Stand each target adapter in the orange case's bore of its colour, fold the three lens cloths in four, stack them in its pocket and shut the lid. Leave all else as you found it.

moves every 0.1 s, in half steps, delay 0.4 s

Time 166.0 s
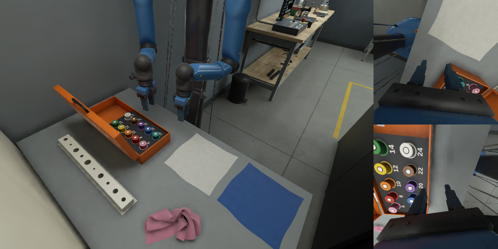C543 R456643435501600499541500591045e450598513 L500642416500600500460500408045e559598468

B513556474
B514559472
B514560472
B514561472
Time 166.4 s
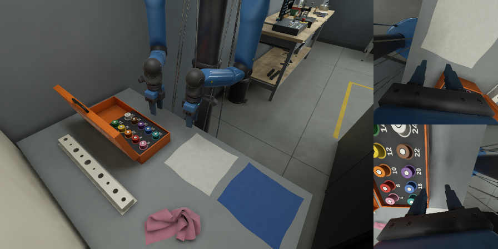C543 R470643425500600500547500588045e467598504 L512642404500600500454500411045e574598453

B514560472
B514558473
B513554475
B511549477
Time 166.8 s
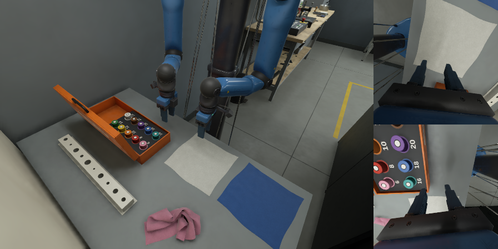C543 R485643412500600500554500584045e490598491 L526642387500600500447500415045e591598431

B509543479
B508536483
B506528487
B504519491
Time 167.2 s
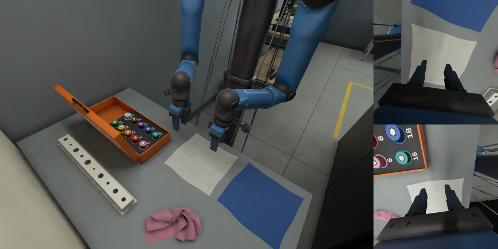C543 R498643398500600500561500580045e509598477 L537643370500600500440500420045e605598409

B502510495
hold
hold
hold
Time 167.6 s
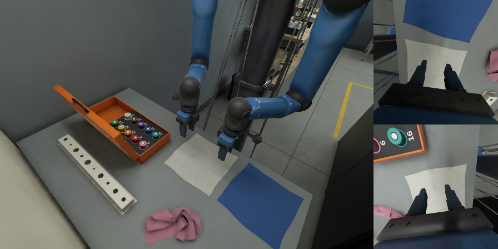C543 R505643391500600500564500577045e519598469 L542643361500600500437500423045e612598397

hold
hold
hold
R502506499 L502506499 B500500500
